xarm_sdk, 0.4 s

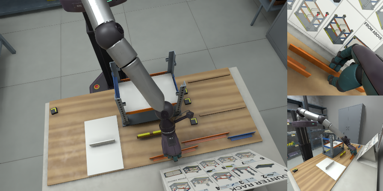R 730 246 27, 5 1 -100, 100 4 5, 13, tips 15 33 124, 24 61 125, 6 61 125, -10 40 66, -21 39 60. Base. Camera 932 117 992, -47 5 -88, 19 98 -5
arm.set_servo_cartesian([730.0, 245.6, 27.2, 177.1, -0.3, 92.4])
arm.set_gripper_position(119)
arm.move_thumb(15.2, 32.7, 123.9)
arm.move_index(24.0, 60.8, 125.3)
arm.move_middle(6.2, 61.5, 125.0)
arm.move_ring(-10.0, 39.9, 65.8)
arm.move_little(-21.4, 38.8, 59.8)
base.move(0.0, 0.0, 0.0)

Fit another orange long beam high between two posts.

arm.set_servo_cartesian([730.2, 245.1, 27.6, 177.1, -0.3, 92.4])
arm.set_gripper_position(46)
arm.move_thumb(15.2, 36.7, 123.9)
arm.move_index(24.0, 55.8, 125.3)
arm.move_middle(6.2, 57.5, 124.9)
arm.move_ring(-10.0, 39.9, 65.7)
arm.move_little(-21.2, 38.7, 59.8)
base.move(0.0, 0.1, 0.0)
